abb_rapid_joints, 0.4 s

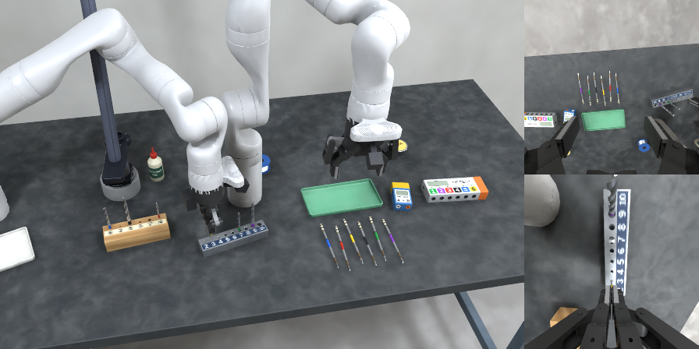R joints 104 67 72 73 -63 81 -109, 226 237 81, 0 0 -100, 95 30 0, 2. L joints -11 3 35 109 -2 69 -134, 289 548 283, 0 0 -100, 0 -100 0, 85. Camera 1066 265 1025, -72 8 -69, 10 99 1
T_ROB_R: MoveAbsJ [103.5,67.2,72.3,73.1,-62.7,81.2,-108.8], vmax, fine, tool0;
T_ROB_R: g_MoveTo 1.7;
T_ROB_L: MoveAbsJ [-10.7,2.6,34.9,109.1,-1.6,68.7,-133.8], vmax, fine, tool0;
T_ROB_L: g_MoveTo 85.4;

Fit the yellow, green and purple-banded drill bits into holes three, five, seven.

T_ROB_R: MoveAbsJ [103.4,67.5,71.9,73.3,-63.0,80.6,-108.5], vmax, fine, tool0;
T_ROB_R: g_MoveTo 0.0;
